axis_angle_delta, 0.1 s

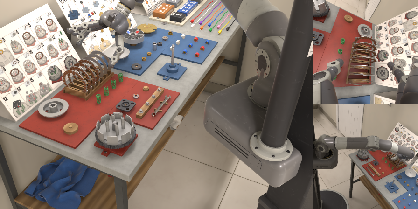R 770 170 151, -4 69 -72, 79 46 40, 129, tips 0 -77 176, 30 124 157, 0 75 179, -30 123 159. Base. Camera -388 689 862, 65 -45 -61, -57 -82 1

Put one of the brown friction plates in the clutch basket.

position: 0.8 0.4 -2.2; rotation: 0.74 0.50 -0.44 1.6; gripper: 13.2; thumb: 0.0 -0.2 0.0; index: 0.0 0.0 0.0; middle: 0.0 0.2 -0.1; ring: 0.0 0.2 -0.2
base: 0.0 0.0 0.0
